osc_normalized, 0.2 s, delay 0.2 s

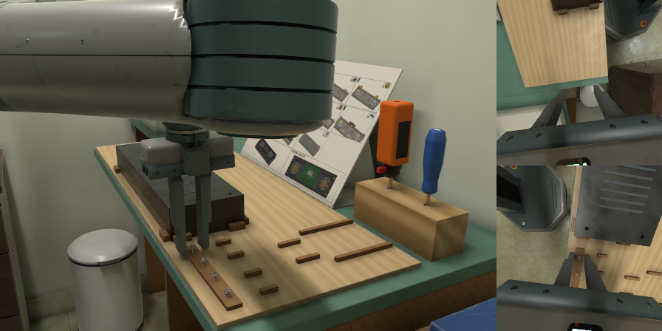R 393 -291 832, 0 0 -100, 99 -15 0, 25. L 574 411 952, 0 0 -100, -99 14 0, 70. Base. Camera 97 -878 1167, 54 78 -31, 82 -57 -1

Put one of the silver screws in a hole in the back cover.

[0.000, 0.000, 0.000, 0.000, 0.000, 0.000, 1.00, 0.000, 0.000, 0.000, 0.000, 0.000, 0.000, -0.09, 0.000, 0.000, 0.000]
